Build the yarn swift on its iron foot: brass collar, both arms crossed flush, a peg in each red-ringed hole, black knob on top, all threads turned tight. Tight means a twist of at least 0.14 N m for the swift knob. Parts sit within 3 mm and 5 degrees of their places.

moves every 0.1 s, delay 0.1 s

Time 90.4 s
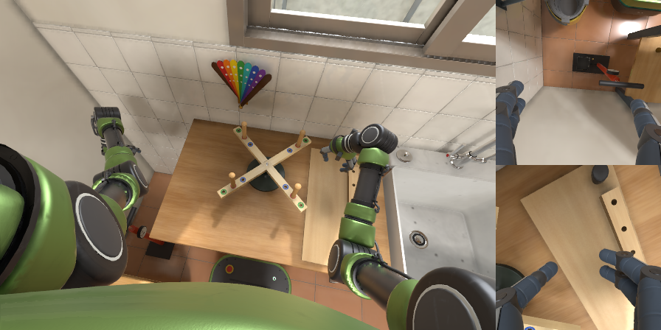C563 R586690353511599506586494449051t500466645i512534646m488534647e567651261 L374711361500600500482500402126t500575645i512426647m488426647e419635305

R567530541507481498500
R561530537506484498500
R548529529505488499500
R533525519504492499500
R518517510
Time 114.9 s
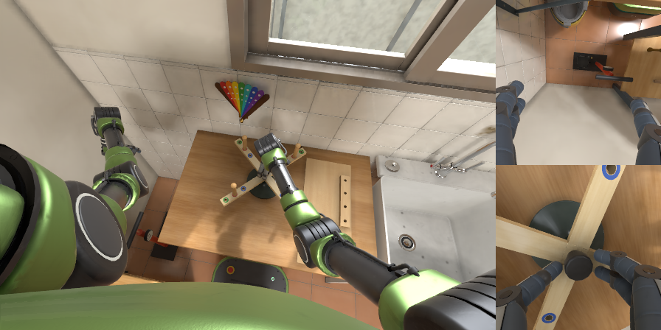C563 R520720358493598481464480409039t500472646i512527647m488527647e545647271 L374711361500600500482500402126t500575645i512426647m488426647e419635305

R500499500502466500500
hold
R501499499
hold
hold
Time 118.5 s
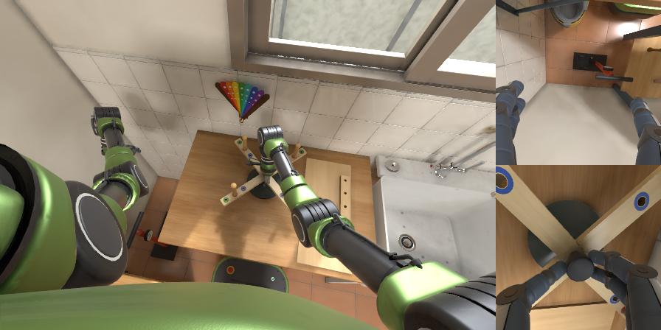C563 R520721357503598520509480598026t500478645i512520646m488520646e543641282 L374711361500600500482500402126t500575645i512426647m488426647e420635305

R498499500500582502500
R499499501500582502500
R499499501501582502500
R500499502501582502500
R500499502501582501500
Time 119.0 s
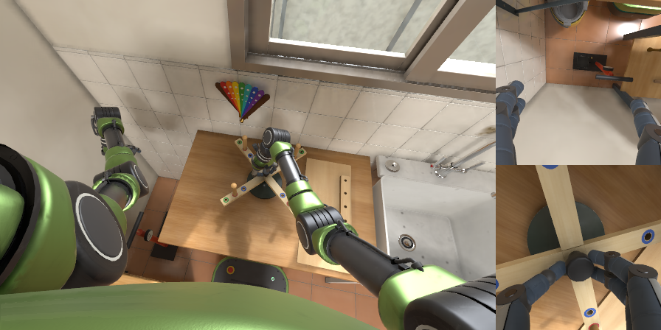C563 R520721357519598506591480535026t500477645i512520646m488520646e546644278 L374711361500600500482500402126t500575645i512426647m488426647e420635305

R501499502501582501500
R502499501502581501500
R502499501502577501500
R502499501502569501500
R502499501502552501500
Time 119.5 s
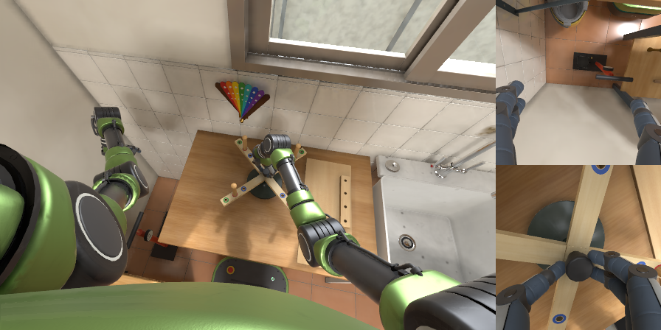C563 R520720357515598486574480436026t500477645i512520646m488520646e548647271 L374711360500600500482500402126t500575645i512426647m488426647e420635304

R501499500502534500500
R501499500
hold
hold
R501499499500501500500
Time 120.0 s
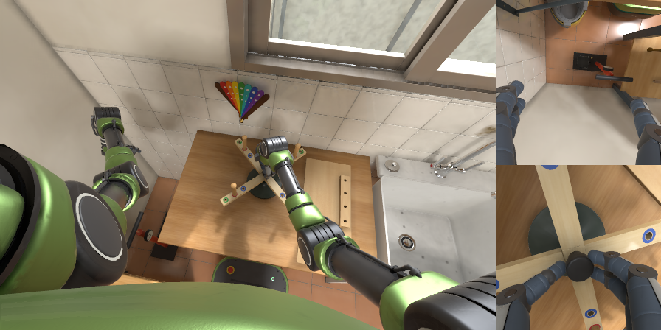C563 R520721358509598483544481412026t500477645i512520646m488520646e547648270 L374711361500600500482500402126t500575645i512426647m488426647e420635305

hold
R501499499
Rt500509497i500494498m500494498
Rt500503499i500498499m500498499
Rt500499500i500501500m500501500
Rt500498500i500502500m500502500
R501499499500498500500t500497500i500503500m500503500
R500499498500487500500t500496500i500504500m500504500
R500499498500472500500t500496500
R500499497500452500500t500498500i500503500m500503500
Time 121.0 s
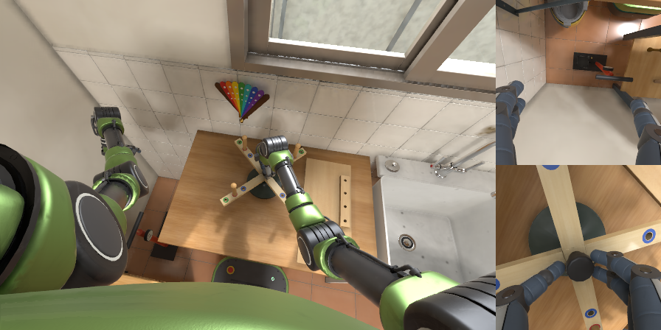C563 R520720358509598483547481414032t500474645i512524647m488524647e547648270 L374711361500600500482500402126t500575645i512426647m488426647e419635305

R499499497500436500500t500499500i500502500
R499499497500426500500
R499499497500421501500m500501500
R499499497500420501500
R500499497500419502500
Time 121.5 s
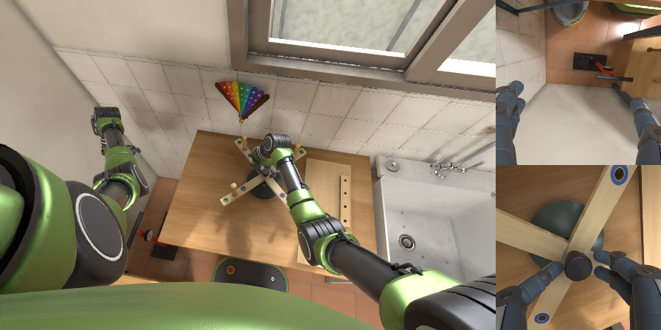C563 R520721357520598495594479474038t500472645i512527647m488527647e547646273 L374711361500600500482500402126t500575645i512426647m488426647e419635305

R500499497500419502500
R501499497500419501500
R501499497499419501500
R502499497499419500500
R502499497499419500500
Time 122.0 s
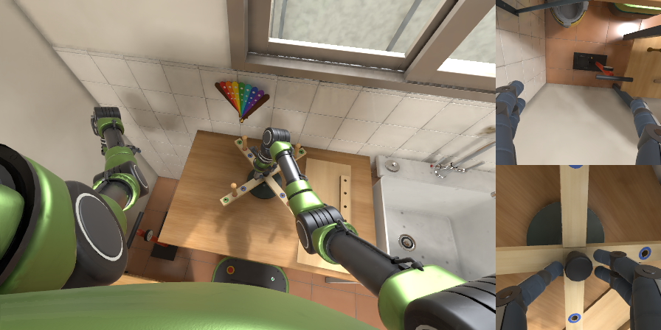C563 R520721357513598516566479572038t500472645i512527647m488527647e546643279 L374711361500600500482500402126t500575645i512426647m488426647e419635305

R503499497499419500500
R503499498499419500500
R503499498499419499500
R502498499499419499500
R502499499499419499500
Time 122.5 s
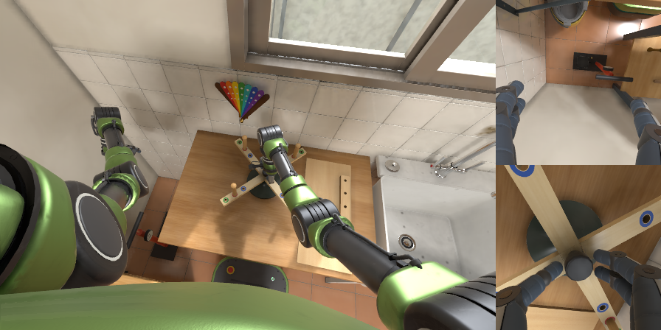C563 R520721357493598519465480592038t500472645i512527647m488527647e543641282 L374711361500600500482500402126t500575645i512426647m488426647e420635305

R503499500499419499500
R502499500500419499500
R502499500500419499500
R502499500500419499500
R501499501501419499500
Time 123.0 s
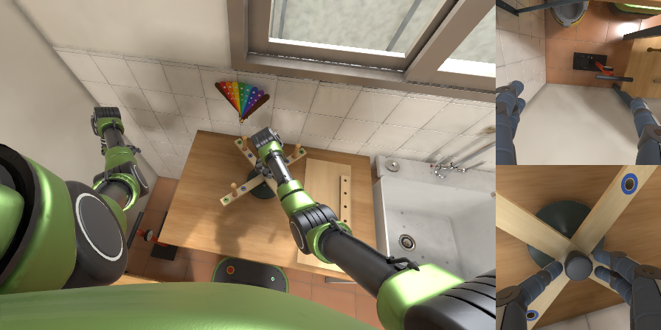C563 R520721358480598502403480511038t500472645i512527647m488527647e542643278 L374711361500600500482500402126t500575645i512426647m488426647e420635305

R501499500501419499500
R500499501501419499500
R500499500501421499500
R500499501501427500500
R500499500502438500500
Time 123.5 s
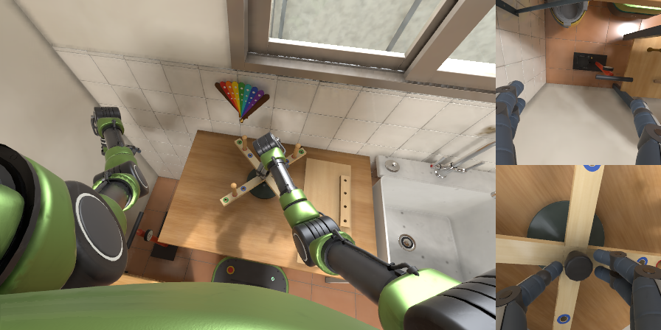C563 R520720358489598483446480418038t500472645i512527647m488527647e544646272 L374711361500600500482500402126t500575645i512426647m488426647e419635305

R501499501502458500500
hold
hold
R501499499500497500500
hold
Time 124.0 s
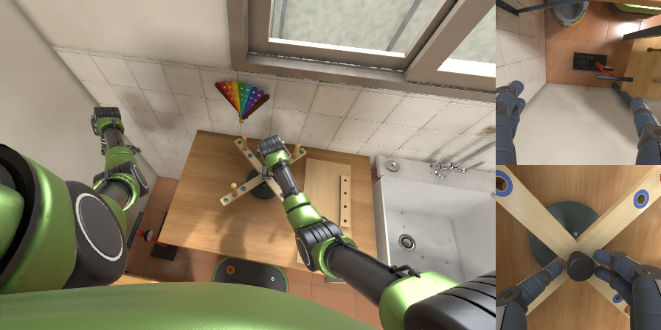C563 R520720358500598481498481402038t500472645i512527647m488527647e546648270 L374711361500600500482500402126t500575645i512426647m488426647e419635305

hold
hold
Rt500504500i500496500m500496500
Ri500495500m500495500
Rt500504500i500495500m500495500
Rt500504500i500495500m500495500
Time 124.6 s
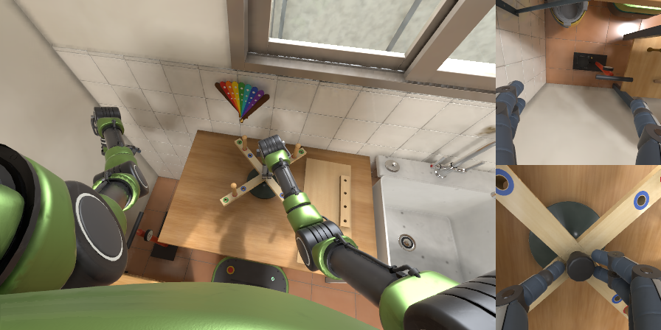C563 R520720358500598481499481402031t500475645i512523647m488524647e546648270 L374711361500600500482500402126t500575645i512426647m488426647e419635305

Rt500504500i500495500m500495500
R501500498500502500500t500502500i500499500m500499500
R501500498500513500500t500503499i500497499m500497499
R502500498500528500500t500507498i500494498m500494498
R502500498500548500500t500511496i500492497m500491497
R503500497500564500500
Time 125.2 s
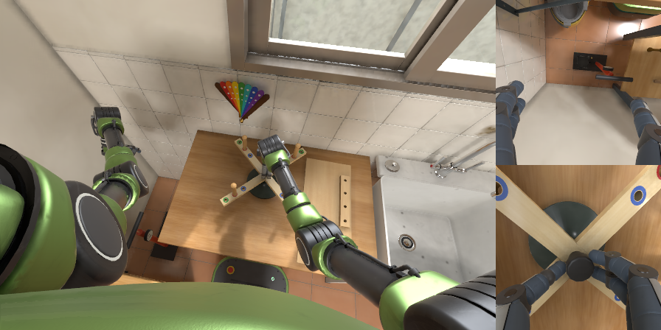C563 R520720358498598481489481403027t500477645i512521647m488522647e546647270 L374711361500600500482500402126t500575645i512426647m488426647e419635305

R503499497500574500500i500492498
R503499497501579500500
R502499497501581499500i500493498
R502499496500581499500t500511497
R501499496500581499500
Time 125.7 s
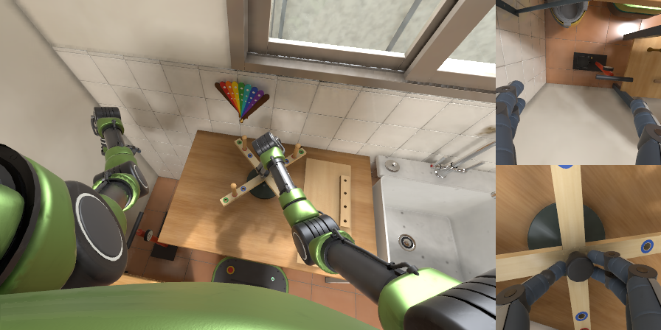C563 R520721357482598491414480452026t500477645i512520646m488521646e543646273 L374711360500600500482500402126t500575645i512426647m488426647e419635305

R501499496499581500500
R500499496499581500500
R500499497499581500500
R499499497499581500500
R499499497499581500500
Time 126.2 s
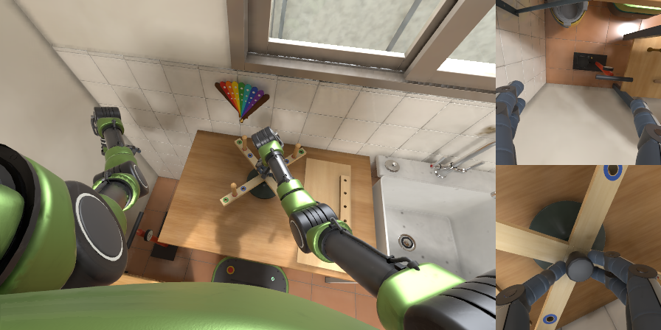C563 R520721357484598512419480554026t500478645i512520646m488521646e542642280 L374711361500600500482500402126t500575645i512426647m488426647e419635305

R499499498499581501500
R498499498499582501500
R498499499500582502500
R498499499500582502500
R499499500500582502500
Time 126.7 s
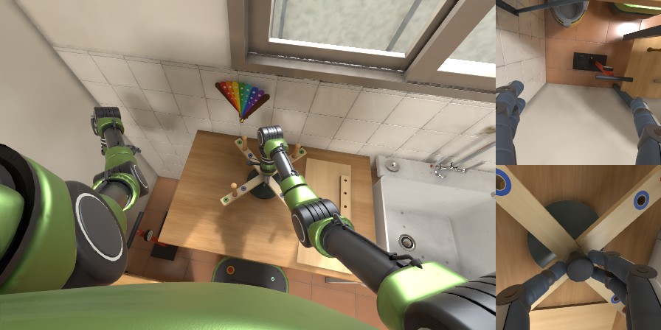C563 R520721357503598520511480597026t500478645i512520646m488521646e544641282 L374711361500600500482500402126t500575645i512426647m488426647e420635305

R499499500500580502500
R499499500500571502500
R500499500500560502500
R500499500500551502500
R500499500501547501500
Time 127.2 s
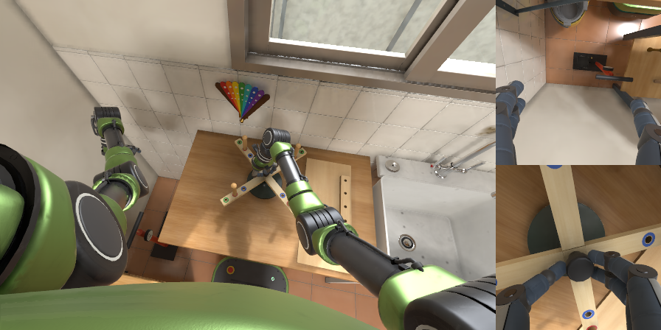C563 R520721357518598508589480542026t500478645i512520646m488521646e546644277 L374711361500600500482500402126t500575645i512426647m488426647e420635305

R500499500501545501500
R501499500501545501500
R501499500501545501500
R501499500501545500500
R501499501501545500500
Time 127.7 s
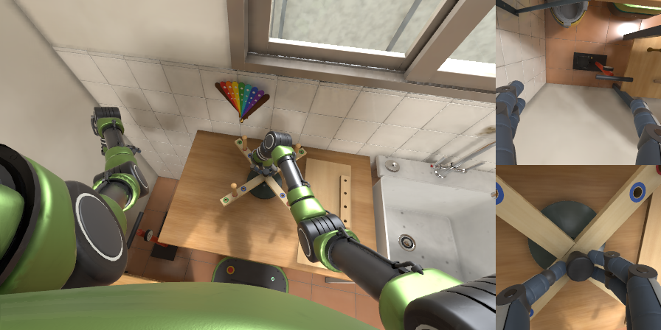C563 R519721357519598496597481483025t500478645i512520646m488520646e547646274 L374711360500600500482500402126t500575645i512426647m488426647e420635305

R502500501501543500500
R501500500501535500500
R502500501501525500500
R501500499501514500500
hold
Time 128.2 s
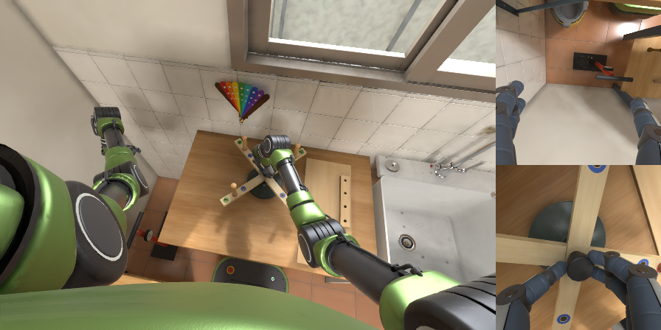C563 R519721358515598488575481437025t500478645i512519646m488521646e547647271 L374711361500600500482500402126t500575645i512426647m488426647e419635305

hold
hold
R500500498500501500500
hold
R501499499500500500500
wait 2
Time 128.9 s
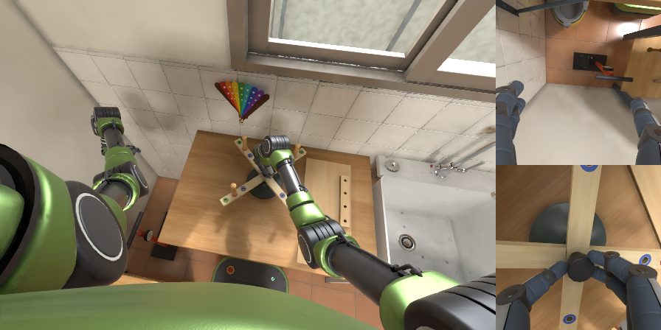C563 R519721358514598487572481433025t500478645i512519646m488522646e547647271 L374711361500600500482500402126t500575645i512426647m488426647e419635305

Rm500490497
Rt500508498i500495499m500492498
R500500498500501500500t500503499i500498499m500496499
R500500498500502500500t500499500i500501500m500501500
Rt500498500i500502500m500502500
R500500497t500497500i500503500m500503500
Rt500496500i500504500m500504500
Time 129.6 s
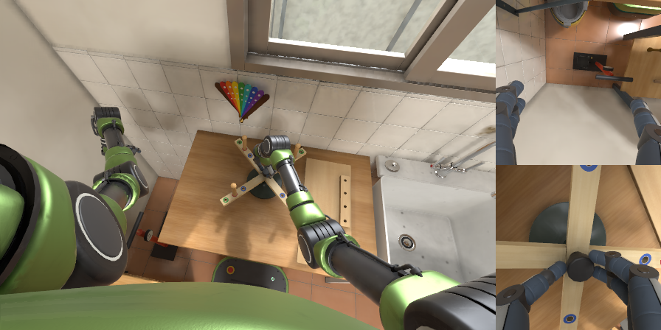C563 R519721358514598487571481432029t500476645i512521646m488524647e547647271 L374711361500600500482500402126t500575645i512426647m488426647e419635305

Rt500489500i500512500m500509500
R501492499
R501482499t500493500i500508500m500506500
R502471496
R503464492
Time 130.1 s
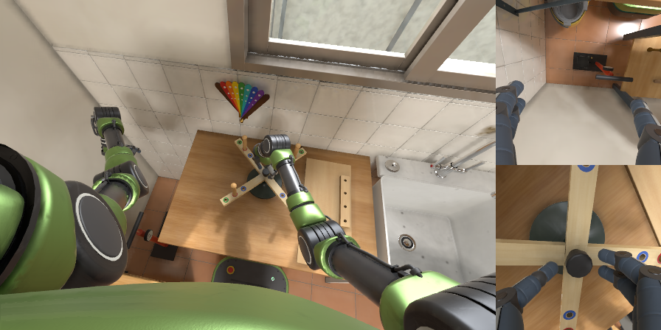C563 R519718358514598487571481432050t500466645i512533646m488532647e547648270 L374711361500600500482500402126t500575645i512426647m488426647e419635305

R507457479
R511453464
R516452449
R519453440
R520456437
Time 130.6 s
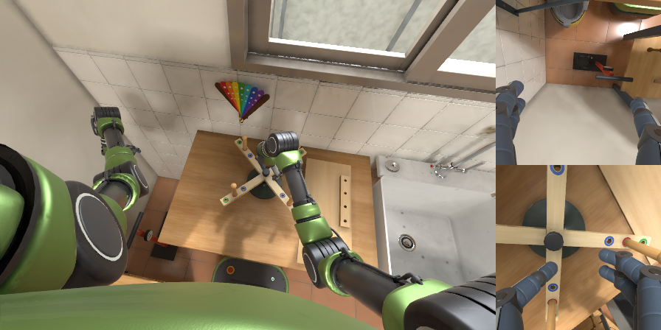C563 R523701347514598488571482432050t500466645i512533646m488533647e550651260 L374711360500600500482500402126t500575645i512426647m488426647e420635305

R520462437
R517475447
R513488459
R508497475
R504501487
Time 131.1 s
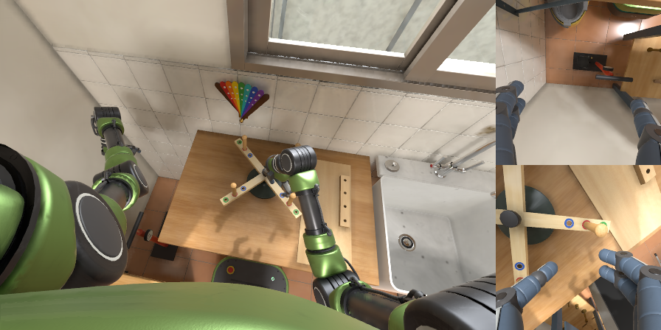C562 R529690327514598488571482432050t500466645i512533646m488533647e555655242 L374711361500600500482500402126t500575645i512426647m488426647e419635306

hold
hold
hold
hold
hold
